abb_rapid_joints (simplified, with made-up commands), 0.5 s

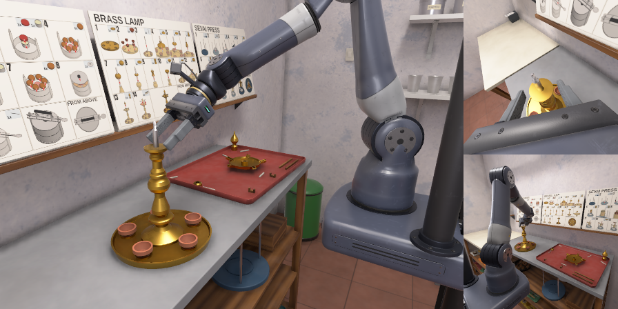R joints -25 25 96 68 39 85, 480 337 241, 25 75 -61, 95 -31 1, 66. Torso joints 479. Base. Camera 1 829 427, 49 -81 -31, -85 -52 0
MoveAbsJ [-24.8,25.3,95.8,67.6,38.9,84.5], v10, fine, tool0;
g_MoveTo 66.2;
Set_torso [479.5];
Set_base [0.0,0.0,0.0];

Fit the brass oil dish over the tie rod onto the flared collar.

MoveAbsJ [-7.7,22.9,101.8,66.9,51.1,71.9], v300, fine, tool0;
g_MoveTo 41.2;
